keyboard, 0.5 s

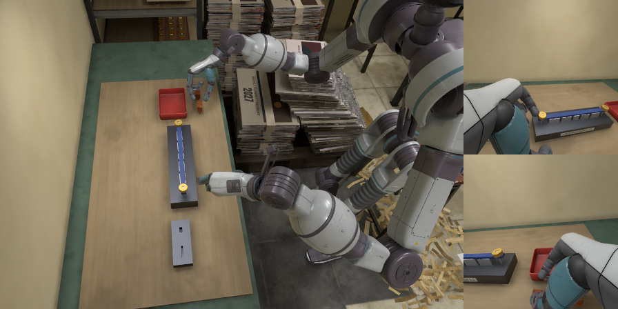R -66 1039 1071, -2 78 -62, -100 0 3, 15, tips 21 33 153, 23 83 155, 9 54 93. L 24 925 607, -12 80 59, 98 1 18, 38, tips 22 -18 143, 22 -98 145, 9 -54 93. Camera 1126, 5 80 60, 100 -6 0

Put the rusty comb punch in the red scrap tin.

L> d4 r2 s1 i1 q1 l1
